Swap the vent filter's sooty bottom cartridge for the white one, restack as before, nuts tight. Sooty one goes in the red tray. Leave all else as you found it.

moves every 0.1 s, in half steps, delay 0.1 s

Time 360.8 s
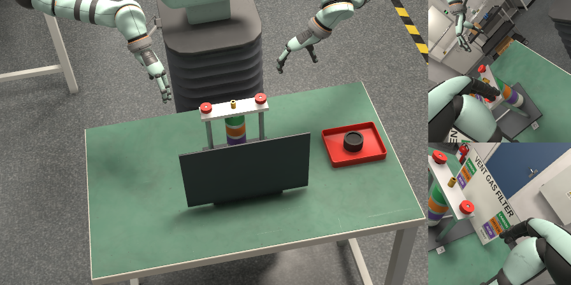C548 R439803569500600500549500413080t513489603i518588605m503589605e357750615 L532803585500600500597500524080t513510603i518412605m504411606e596773647

hold
hold
hold
hold
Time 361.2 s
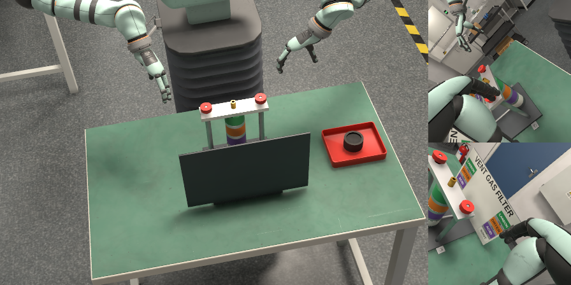C548 R439803569500600499549500413080t513489603i518588605m503589605e357750615 L532803585500600500597500524080t513510603i518412605m504411606e596773647

hold
hold
hold
hold
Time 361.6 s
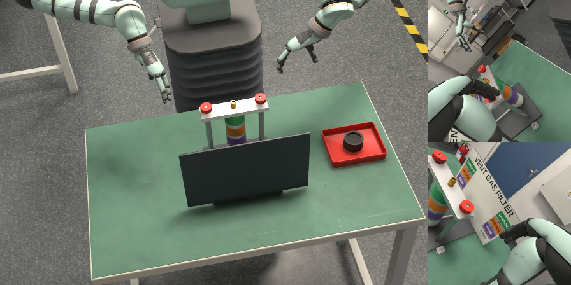C548 R439803569500600499549500413080t513489603i518588605m503589605e357750615 L532803585500600500597500524080t513510603i518412605m504411606e596773647

done
